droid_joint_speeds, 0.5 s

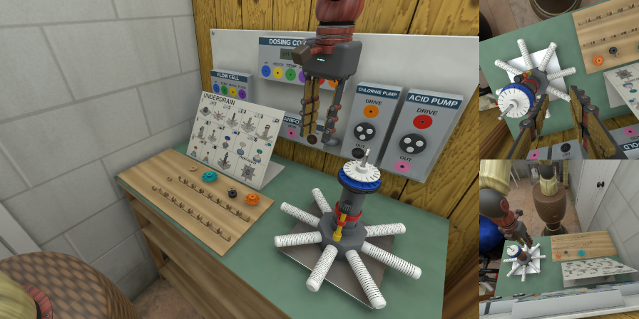R joints 27 18 24 76 0 62 0, 598 -289 336, 0 0 -100, 45 89 0, 36. Torso joints 289. Base. Camera 112 -348 571, 73 39 -56, 45 -89 -3

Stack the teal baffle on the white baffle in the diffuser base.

[-0.36, 0.01, 0.16, 0.15, -0.01, -0.31, 0.03, 0.73, 0.000, 0.000, 0.000, 0.000]
